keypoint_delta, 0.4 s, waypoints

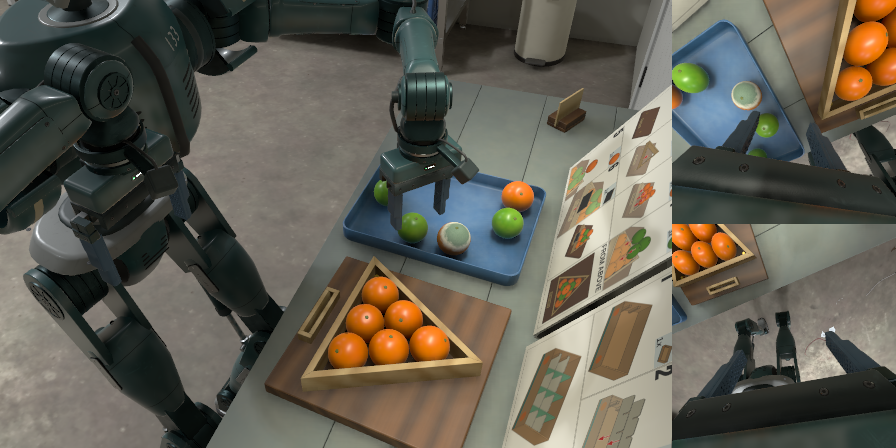R -243 503 512, 0 100 0, -51 0 -86, 110. L 96 660 712, 0 100 -1, -91 0 -42, 66. Base. Camera 781, -3 69 72, 100 5 0

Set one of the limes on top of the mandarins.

R500500500500500500500500500 L501525558492500520505500482
